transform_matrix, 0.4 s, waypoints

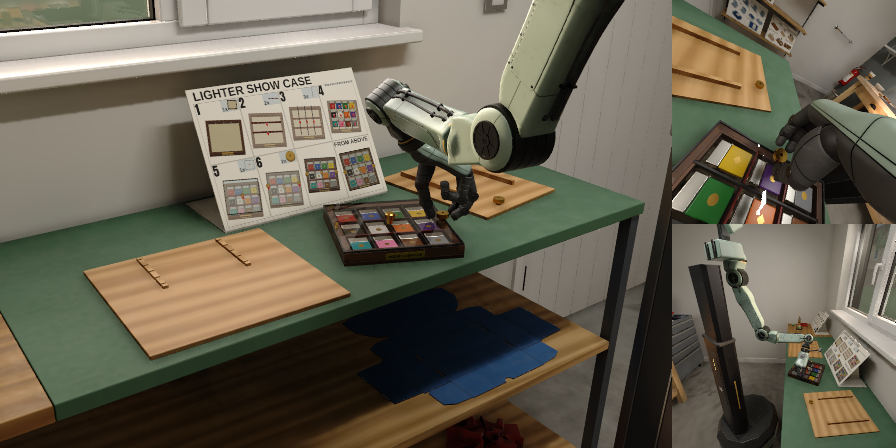R 231 -455 51, 0 0 -100, -98 -21 0, 29, tips 17 32 148, 31 80 149, 7 80 149, -13 48 75. Base. Camera 339 965 629, 7 -91 -40, -100 -8 1
matrix: 0.205 -0.979 -0.001 0.231 -0.979 -0.205 -0.002 -0.455 0.001 0.001 -1.000 0.051; gripper: 0.029; thumb: 0.017 0.032 0.148; index: 0.031 0.080 0.149; middle: 0.007 0.080 0.149; ring: -0.013 0.048 0.075
base: 0.000 0.000 0.000

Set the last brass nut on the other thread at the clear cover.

matrix: 0.276 -0.961 -0.001 0.224 -0.961 -0.276 -0.002 -0.462 0.001 0.001 -1.000 0.074; gripper: 0.033; thumb: 0.019 0.030 0.149; index: 0.031 0.082 0.150; middle: 0.008 0.083 0.149; ring: -0.013 0.048 0.079
